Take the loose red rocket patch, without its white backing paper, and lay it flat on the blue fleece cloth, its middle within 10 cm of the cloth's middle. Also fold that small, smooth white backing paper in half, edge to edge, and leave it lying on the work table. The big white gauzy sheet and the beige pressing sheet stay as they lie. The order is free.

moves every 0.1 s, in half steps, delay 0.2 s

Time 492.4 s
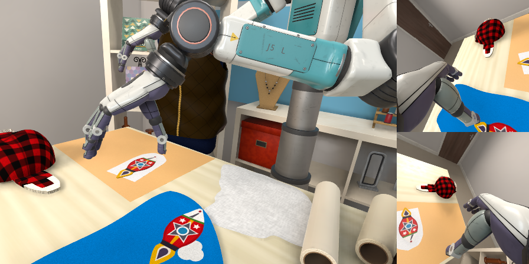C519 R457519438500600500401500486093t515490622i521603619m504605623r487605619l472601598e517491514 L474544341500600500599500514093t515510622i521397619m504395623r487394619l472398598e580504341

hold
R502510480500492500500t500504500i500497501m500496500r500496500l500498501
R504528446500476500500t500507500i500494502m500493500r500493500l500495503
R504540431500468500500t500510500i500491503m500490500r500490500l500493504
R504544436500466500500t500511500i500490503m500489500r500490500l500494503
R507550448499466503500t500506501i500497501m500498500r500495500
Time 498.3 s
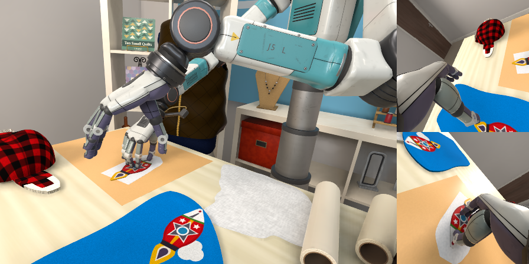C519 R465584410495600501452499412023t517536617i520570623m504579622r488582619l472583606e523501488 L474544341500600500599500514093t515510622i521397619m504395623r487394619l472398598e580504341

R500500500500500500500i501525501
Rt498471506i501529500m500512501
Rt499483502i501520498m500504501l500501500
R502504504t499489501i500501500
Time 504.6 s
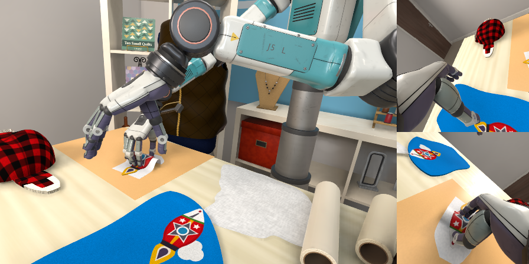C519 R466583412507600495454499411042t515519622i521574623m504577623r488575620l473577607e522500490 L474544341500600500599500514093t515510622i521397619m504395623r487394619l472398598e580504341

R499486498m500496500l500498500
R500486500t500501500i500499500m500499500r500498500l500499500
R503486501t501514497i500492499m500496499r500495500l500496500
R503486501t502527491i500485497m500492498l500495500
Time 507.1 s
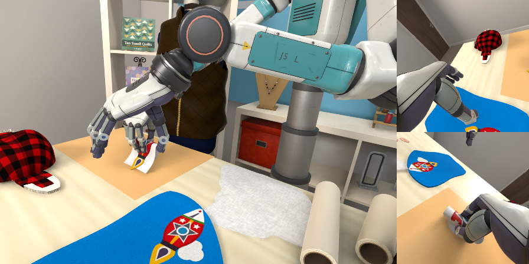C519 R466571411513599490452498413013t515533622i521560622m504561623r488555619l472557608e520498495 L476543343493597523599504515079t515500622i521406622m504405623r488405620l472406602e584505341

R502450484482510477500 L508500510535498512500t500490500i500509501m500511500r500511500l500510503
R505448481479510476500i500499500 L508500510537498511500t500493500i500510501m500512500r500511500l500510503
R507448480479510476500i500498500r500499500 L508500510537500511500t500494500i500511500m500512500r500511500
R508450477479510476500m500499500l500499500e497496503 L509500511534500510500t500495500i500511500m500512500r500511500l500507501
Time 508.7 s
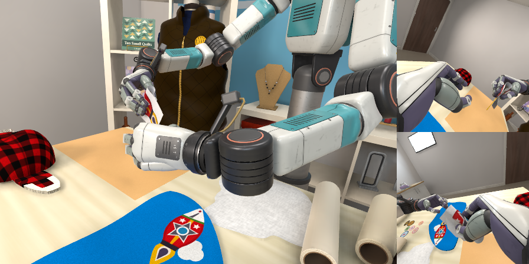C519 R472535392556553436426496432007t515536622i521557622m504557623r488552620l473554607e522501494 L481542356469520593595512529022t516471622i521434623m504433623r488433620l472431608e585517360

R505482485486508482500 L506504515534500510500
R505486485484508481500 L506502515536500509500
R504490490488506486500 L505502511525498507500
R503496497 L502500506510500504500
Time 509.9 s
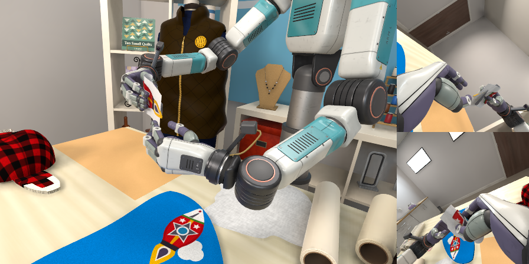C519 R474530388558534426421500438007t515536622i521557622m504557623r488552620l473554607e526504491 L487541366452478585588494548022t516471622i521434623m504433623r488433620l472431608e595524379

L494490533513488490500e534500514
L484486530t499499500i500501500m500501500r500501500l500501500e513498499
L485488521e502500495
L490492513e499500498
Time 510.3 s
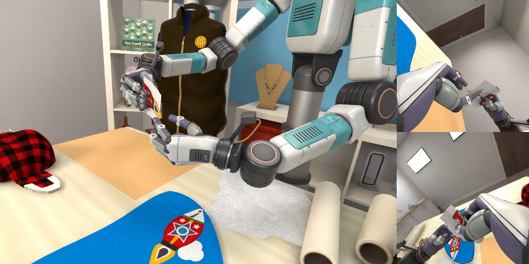C519 R474530388558534426421500438007t515536622i521557622m504557623r488552620l473554607e526504491 L485539373443473578582482554022t515471622i521434623m504433623r488433620l472432608e602525382

Lm500501500e498500501
hold
hold
Lt500498500i500503500m500502500r500503500l500502500
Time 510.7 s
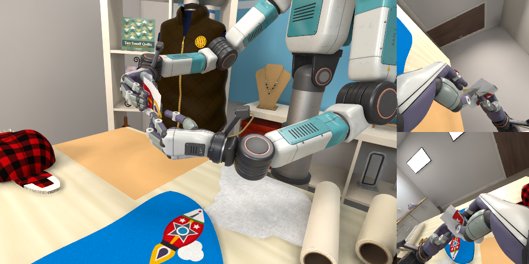C519 R474530388558534426421500438007t515536622i521557622m504557623r488552620l473554607e526504491 L484539374443473578582483554020t515470622i521435623m504435623r488434620l472432608e602525382

Lt500495500i500507499m500505500r500506500l500505500
Lt500495500m500505500l500505500
Lt500495500i500505499m500506500r500506500l500505500
Lt500496500i500505499m500506500r500506500l500504500
Lt500495500i500505499m500506500r500506500l500504500
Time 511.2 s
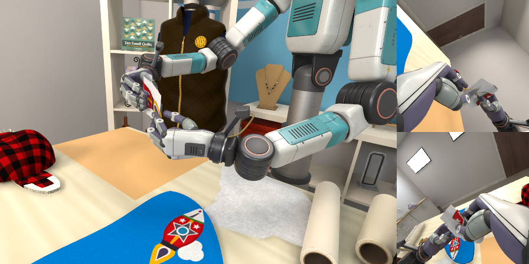C519 R474530388558534426421500438007t515536622i521557622m504557623r488552620l473554607e526504491 L484539374443473578582483554010t515466622i521441622m504439623r488439620l472437608e602525382

Lt500495500i500505499m500506500r500506500l500505500
Lt500495500i500504499m500506500r500506500l500505499
Lt500495500i500504499m500506500r500506500l500505499
Lt500494499i500505498m500506499
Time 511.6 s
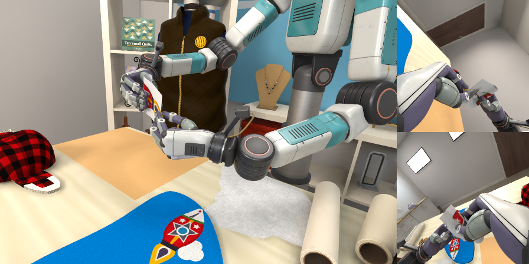C519 R474530388558534426421500438007t515536622i521557622m504557623r488552620l473554607e526504491 L484539374443473578582483554000t515461622i521446621m504447623r488447620l472442608e602525382

Lt500493499l500501500
Lt501490496m500504498l500501500
Lt504473486i498512495m501508495r500501500l500504499
Lt507461474i498520491m502513493
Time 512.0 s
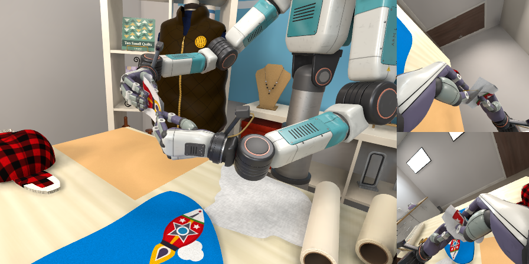C519 R474530388558534426421500438007t515536622i521557622m504557623r488552620l473554607e526504491 L484539374443473578582483554000t514460624i522448620m504450624r488452620l472446607e602525382

Lt508457469i498523489m502514492
Li500524488
hold
Lm502511494
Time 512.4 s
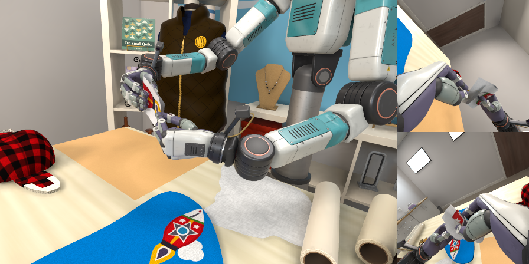C519 R474530388558534426421500438007t515536622i521557622m504557623r488552620l473554607e526504491 L484539374443473578582483554000t514457622i521447620m504454622r488452620l472450606e602525382

Li498525487
Rt500499500i500501500m500502500r500502500l499502500
Rt500492501i500509502m500509501r499511501l498511501
Rt500485500i500517501m500514500r500521501l499521501 Lt508458469m502511493
Rt500484500i500516501m500514500r500524500l501519500
Ri500512500m500512500r501515499l501514499
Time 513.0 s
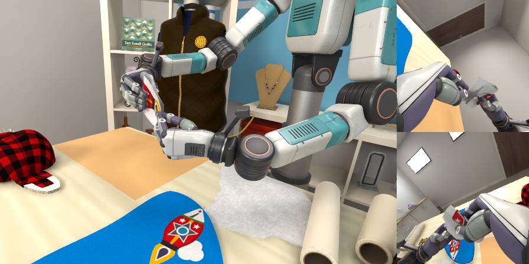C519 R474530388558534426421500438022t515529623i521566623m504565624r487562621l471564608e526504491 L484539374443473578582483554000t514457622i521447620m504454622r488452620l472450606e602525382

Rm500508500r500507499l501508499
Rl500505499
Lm502510494
hold
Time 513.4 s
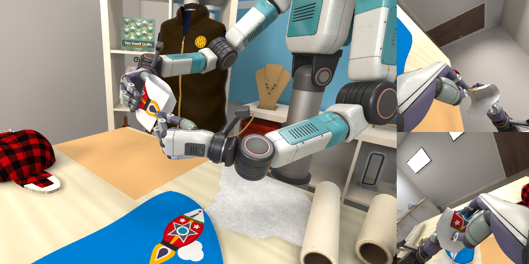C519 R474530388558534426421500438044t515518622i521577623m504577623r487578620l472579607e526504491 L484539374443473578582483554000t514456622i521447621m504455621r488452620l472450606e602525382

hold
R499498503 L506504493
R495496509 L517512482
R492494512 L525518470
R490492513 L528520463
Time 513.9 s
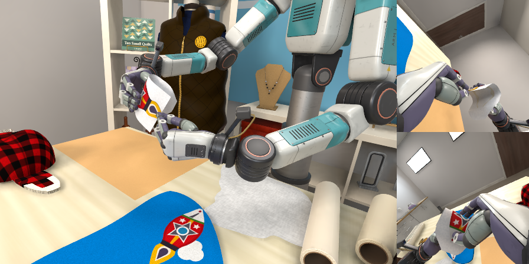C519 R473530389558534426421500438045t515517622i521578623m504578623r487578620l472580607e525503492 L485540373443473578582483554000t515456622i521447621m504455621r488452620l472450606e603525381

R493490509503502501500 L523514467493500499500
R499486503509506505500 L512502476479504491500
R504482498514510507500e489488537 L503492481469506487500
R507478495514510507500e485482537 L502490484466506486500t508459470
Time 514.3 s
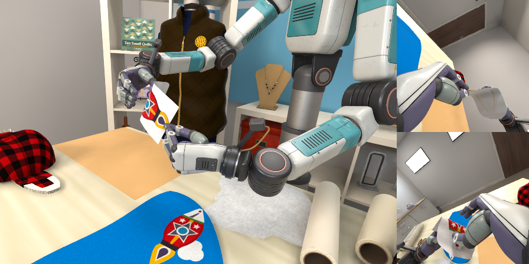C519 R471528391556537426420501440045t515517622i521578623m504578623r487578620l472580607e524503495 L490543366443481580582484554000t514456622i521447620m504455621r488452620l472450606e605523377

R506476493513510505500 L501490487466506486500
R506476493513510505500 L501488487467506488500t509462472e521474435
R509476490514510507500t500505500i500495500m500496500r500496500l500497501 L501488487467506488500
R513480488516512508500t500506500i500493500m500494500r500494500l500495501 L499484487466506486500
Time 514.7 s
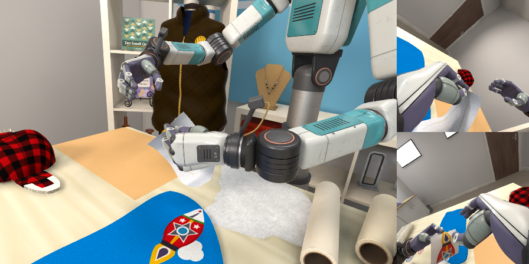C519 R472523390548548426415503447045t515517622i521578623m504578623r487578620l472580607e521498502 L490542363447508584584489554000t514453621i522447620m504454622r488452620l472450606e610519364

R514480486516512508500t500506500i500493500m500494500 L498480490466506486500
R515480483516514508500t500501500i500497500m500499500r500496500l500495500 L499478492466506486500
R519482477519514510500t501509498i500494499m500497499 L498476494467506488500m502512493
R522480474519514510500t500501500i500499500m500498500l500499500 L496472495467506488500
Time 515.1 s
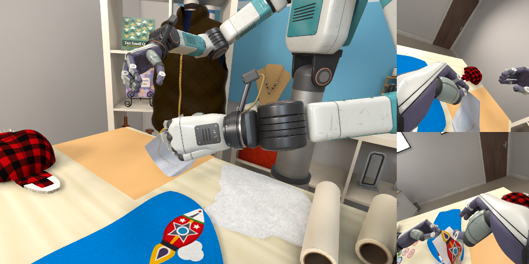C519 R475520387537560429411503455033t515523622i521570623m504572623r487572620l472574608e518494504 L490539360453535581585494552000t514451620i522448620m504454622r488452620l472450606e613509347

R523482471519514510500t500502500i500498500l501500500 L496468495466506486500
R523484471519514510500t500498501i500502500 L494464496466506486500
R526482468517514510500 L493462499466506486500t501505502i499500500m500495501r500496500l500497501
R529484466517514510500t500499500e496498452 L491458499466504486500
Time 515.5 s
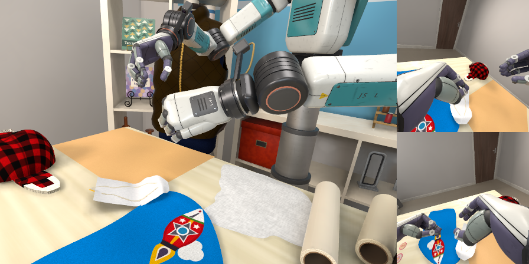C519 R479516381525572435406502465028t515526622i521568623m504570623r487571620l473573608e518496497 L489533359462559571587498549000t514451620i522448620m504454622r488452620l472450606e611497333

R524488473514510507500e495494461 L493464499474504489500l500497501
R512492487l499500500 L497482499488502496500t502489495i499508497m501501499
Lt503480489i499513495m501504497
R501500502500500500500 L501500502500500500500t503484492i499510496m500503498
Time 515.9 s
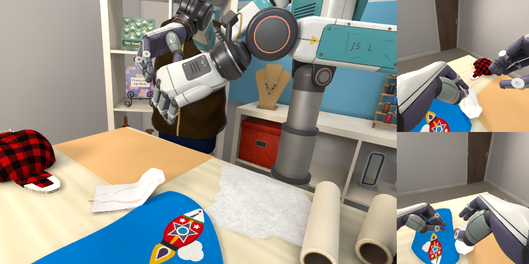C519 R483514375517579441404500472030t515525622i521570623m504570623r487571620l473573608e518496490 L488527358468574560588500547000t514455622i521446621m504451622r488449620l472447607e607495331

Lt501491495i500507497m499501499
Lt500500499i500502499m499498501
hold
R500504500e508514494 L501504502t500500499e500510506
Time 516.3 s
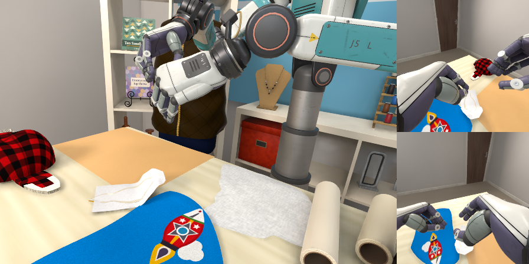C519 R483514375517579441404500473030t515525622i521570623m504570623r487571620l472573608e518495490 L488527358468574559588500547000t514453620i523446621m503450622r488449620l472446607e607495331

R500516500e526546485 L501516502e501524508
R502532499e538572476 L502532499e500538506
R500546500e541582474 L502546499i500502499e500546504
R500552500e541580474 L500552500e500548504
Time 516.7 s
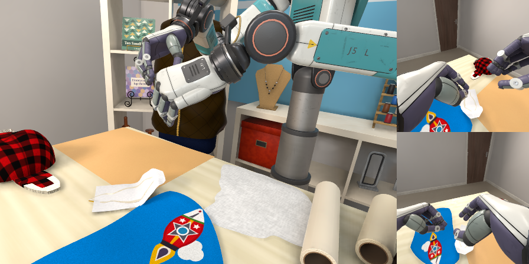C519 R483518375517579441404500472030t515525622i521570623m504570623r487571620l472573608e523504487 L488531358468574559588500547000t514455620i522446620m503450622r488449620l472446607e607500332

R501548502e534570477 L500546500e500546504
R501538502e527562480 L500538500t500499500e499544503
R500536500e526560479 L501538502t499507501i500492502m499498501r500499500l500499500e499542503
R500536500e527558476 L501536502t500503500i499488503m500499501e500542500
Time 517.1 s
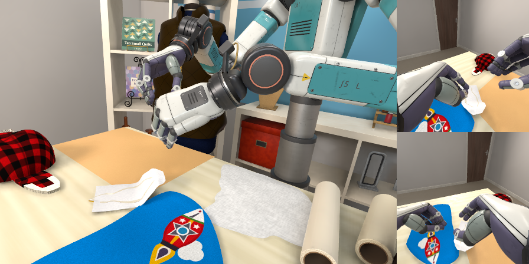C519 R483529376517579441404500472030t515525622i521570623m504570623r487571620l472573608e530520482 L488542358468574560588500547000t514455620i523446620m503450622r488449620l472446607e607510333

R500524500e524554473 L500524500m500499500e499538498
Re522534476 Lt502487494i499501499m501504498e499520498
Lt504472484i499515495m501509495
R503498501 Lt506465474i499522491m501512493
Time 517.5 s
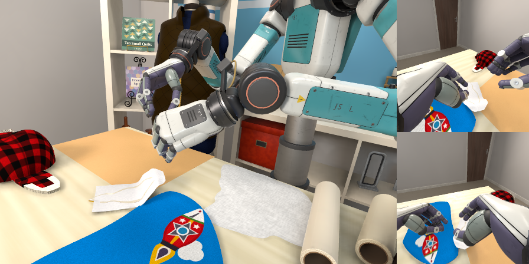C519 R483534376517579441404500472030t515525622i521570623m504570623r487571620l472573608e536531477 L488547358468574560588500547000t515456620i522436623m503449623r488448620l473445607e607518333

Lt504476483i499515494m502509495
R500502500 Lt502487492i498510497m500504498
R493504503499502498500t500498500i500503500m500502500r500502500l501501500 L499504507497502499500t499492495i496507499m498500500
R468518517497504493500t500495500i500505500m500505500r500505500l501503500e469484530 L484516535485510495500t498501499i497503500m498495501r500496500l499496501
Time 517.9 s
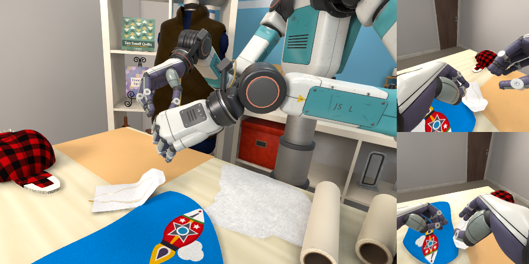C519 R483534376517579441404500472030t515525622i521570623m504570623r487571620l472573608e536531477 L488547358468574559588500547000t517445615i525441621m506456619r488448620l473445607e607518333

R441534535494504485500i500505500e447472554 L471528562475518493500t498518504i499496501m498483503r500491500l499492501
R429542542492506481500l500503500e458476545 L470534569470522491500t497528506i500492501m498482503r500487500l499488501
R435540535492506481500 L477538561470524491500t497527506i500492501m499480504l501491500
R442536528493506483500 L486540549470522491500t499516504i499495501m500489502l501494500
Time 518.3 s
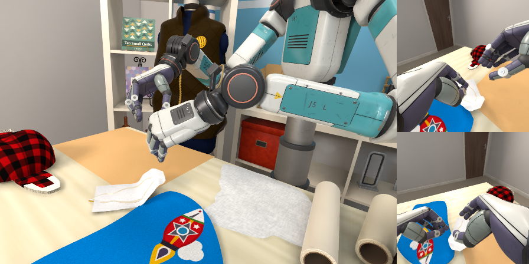C519 R472540381522575437403508476039t515520622i521575623m504575623r487576620l473576607e529527485 L483553369479584550593502536002t515457618i523437623m503444621r488440620l472438608e597521335

R445536525493508483500l500501500 L489544541470522491500i499499500
R449538523493508483500 L492548533470522491500t501501501m501498500l500498500
R454534519493506483500 L496550523473520492500t501499500i499501500
R460532514494506485500 L507554512485512495500
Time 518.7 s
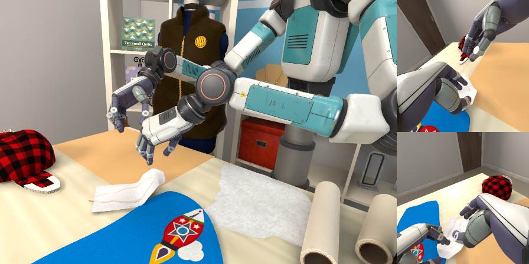C519 R460548387528568432404520480040t515520622i521575623m504575623r487576620l473577607e526524485 L481563378493594532598501519025t514473622i522432623m503433623r488434620l473432608e587524339

R466532512494506485500 L516554508495504498500i499501500
R473532507493506483500 L519544505t500499500m500501500
R476528504494508485500 L518528506
R480528499498504490500 L515522505t501499501i500501500
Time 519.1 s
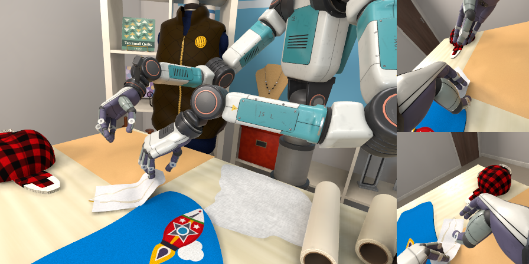C519 R453555389534560427407531482040t515520622i521575623m504575623r487576620l473577607e523521482 L484575380497597525599500514024t514472621i521433623m504433623r488434620l473431608e587527342

R483526496 L513518505
R487524490e488482486 L510518504
R490524487e485480489 L510520504
R493522483e488478486 L508522503
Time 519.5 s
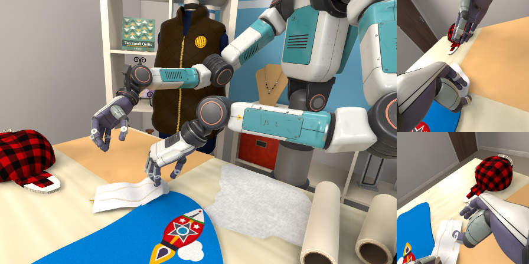C519 R449561388535558426408535483040t515520622i521575623m504575623r487576620l473577607e520518477 L486579381497597525599500514022t515471622i521434623m504434623r488434620l473431608e590528343

R498518484e489482485 L505520502
R500510489e496490491
Re501496497 L503504501
Lr500499500
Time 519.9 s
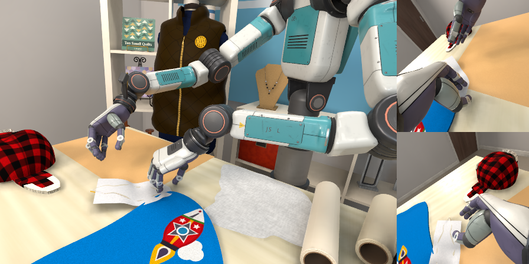C519 R448565385535558426408535484040t515520622i521575623m504575623r487576620l473577607e518514474 L487583381496597525599500514022t515471622i521434623m504434623r488434620l473431608e591529344

hold
hold
hold
hold
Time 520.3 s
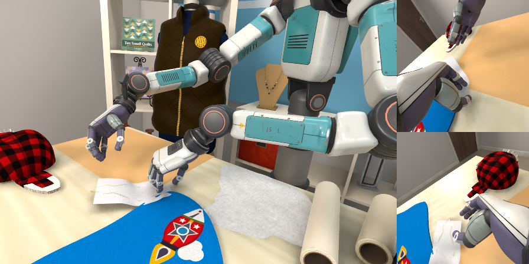C519 R448565385535558426408535484040t515520622i521575623m504575623r487576620l473577607e518514474 L487583381496597525599500514022t515471622i521434623m504434623r488434619l473431608e591529344

Lr500499500
hold
Lr499499500
hold
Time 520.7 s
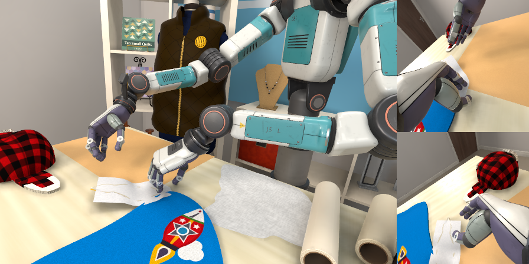C519 R448565385535558426408535484040t515520622i521575623m504575623r487576620l473577607e518514474 L487583381496597525599500514022t515471622i521434623m504434623r488434619l473431608e591529344

Lr499499500
hold
hold
Lr500499501
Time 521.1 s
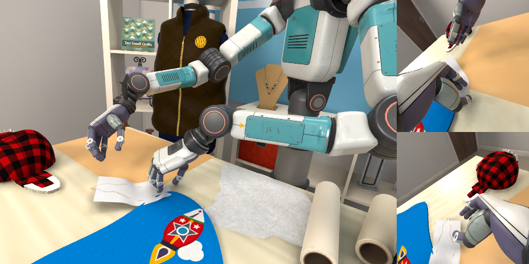C519 R448565385535558426408535484040t515520622i521575623m504575623r487576620l473577607e518514474 L487583381496597525599500514022t515471622i521434623m504434623r487433619l473431608e591529344

hold
hold
hold
hold
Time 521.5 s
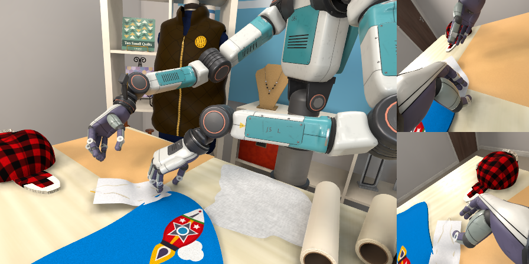C519 R448565385535558426408535484040t515520622i521575623m504575623r487576620l473577607e518514474 L487583381496597525599500514022t515471622i521434623m504434623r487434619l473431608e591529344

R500498500 L502502499
hold
Re499510507 Le501506497
R500498500e498518512 L500500500e500512496
Re497524514 Le500516494
Re497526514 Le499518492
R500498500e495530515 Lr500498501e500520489
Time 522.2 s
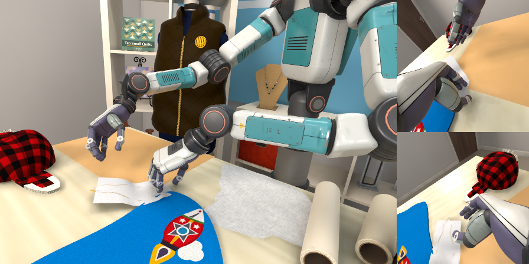C519 R448565385535558426408535484040t515520622i521575623m504575623r487576620l473577607e517517476 L487583381496597525599500514022t515471622i521434623m504434623r487434619l473431608e591531343

Re493534516 Le497524488
Re493536516 Le497526488
Re492538516 Le497528486
Re491538515 Le495530487
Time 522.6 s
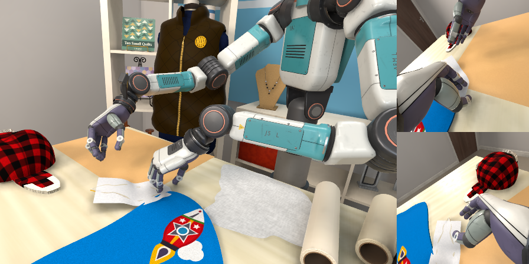C519 R448565385535558426408535484040t515520622i521575623m504575623r487576620l473577607e516525479 L487583381496597525599500514022t515471622i521434623m504434623r488434620l473431608e590537341

R500498500e491538515 Le495530487
R500496500498500501500e490536513 Le495530487
Re489536511 Lr500497500e493530488
Re489534509 Le493530488
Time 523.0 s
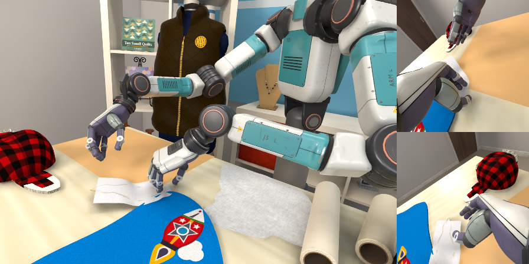C519 R448565385535558426408535484040t515520622i521575623m504575623r487576620l473577607e514533482 L487583381496597525599500514022t515471622i521434623m504434623r488434620l473431608e589543338

Re488534507 Le493528488
Re487532505 Le491528489
Re487532505 Le491528489
R500500500e487530505 Lr499498501e491528489
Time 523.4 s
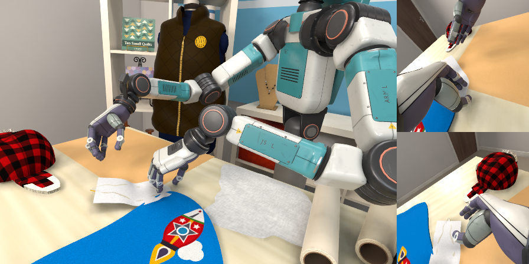C519 R448565385534558426407534484040t515520622i521575623m504575623r487576620l473577607e512539483 L487583381496597525599500514022t515471622i521434623m504434623r488433619l473431608e587548336

R500500500e489526505 L501500502e492524490
Re491520504 Le493518492
Re494514500 L502502499e495512493
R500502500 Le498508496
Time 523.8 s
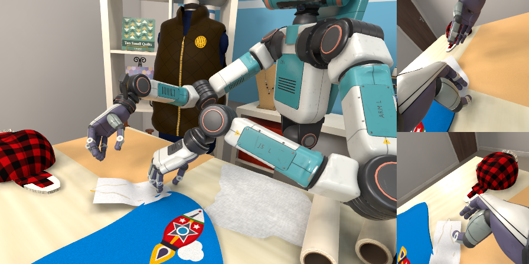C519 R448565385534558426407534484040t515520622i521575623m504575623r487576620l473577607e509546485 L487583381496597525599500514022t515471622i521434623m504434623r487433619l473431608e585555334

hold
hold
hold
Lr500499500
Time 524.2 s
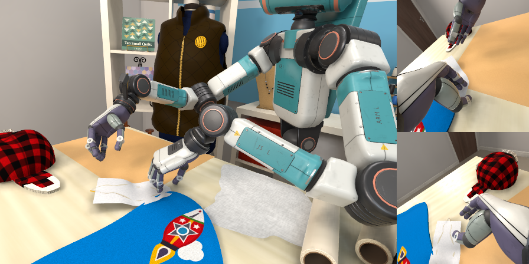C519 R448565385534558426407534484040t515520622i521575623m504575623r487576620l473577607e509547485 L487583381496597525599500514022t515471622i521434623m504434623r487433620l473431608e584556333

hold
R502500499
R498500496506504498500t500503500i500498500m500496500r500496500l500496500
R494502490514510492500t500505500i500496500m500495500r500495500l500495500
R489504483521514489500i500496500
R491508482523516488500i500499500
